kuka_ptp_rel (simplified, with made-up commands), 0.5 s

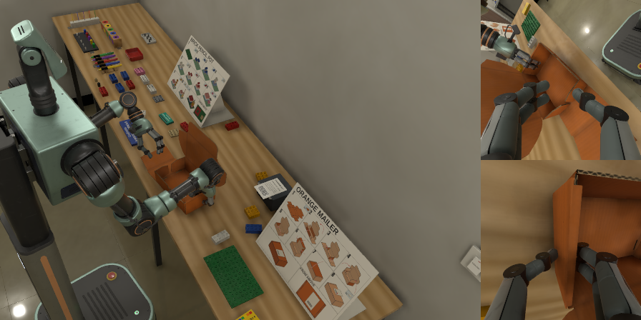R joints 14 -7 87 9 -98 -89, 504 -128 798, 4 28 -96, -5 96 27, 6, tips 0 -12 144, 12 12 145, -12 10 145. L joints 5 12 106 60 -100 -39, 440 123 905, 2 -73 -69, -55 57 -61, 35, tips 0 27 146, 12 -25 147, -12 -25 146. Torso joints 745. Base. Camera -194 -1079 2158, 49 53 -69, 77 -63 6

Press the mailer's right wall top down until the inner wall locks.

R: PTP_REL {A1 -1.61, A2 -0.45, A3 3.33, A4 -10.95, A5 -1.40, A6 -0.18}
R: GRIP(0.0)
R: SET_thumb({thumb_x 0.0, thumb_y 1.9, thumb_z -0.2})
L: PTP_REL {A1 1.42, A2 4.70, A3 -4.14, A4 -10.36, A5 2.68, A6 -31.97}
L: GRIP(34.7)
